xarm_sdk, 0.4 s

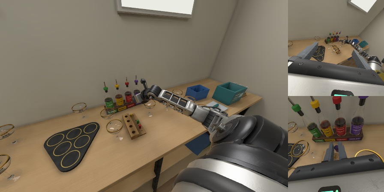R 560 -382 161, 82 1 -57, 1 -100 0, 15. L 343 237 568, 52 -78 -33, -78 -60 19, 110. Base. Head -42 32. Camera 107 -60 528, 63 -56 -53, -67 -75 0
right.set_servo_cartesian([560.0, -382.2, 161.1, 179.9, -55.1, 0.5])
right.set_gripper_position(113)
left.set_servo_cartesian([343.3, 237.2, 568.2, 150.6, -67.7, -24.9])
left.set_gripper_position(850)
base.move(0.0, 0.0, 0.0)
head.move(-41.7, 32.2)

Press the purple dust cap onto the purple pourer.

right.set_servo_cartesian([600.0, -429.7, 235.6, 180.2, -55.1, -10.2])
right.set_gripper_position(2)
left.set_servo_cartesian([343.4, 237.2, 568.2, 150.6, -67.7, -24.9])
head.move(-41.9, 32.1)
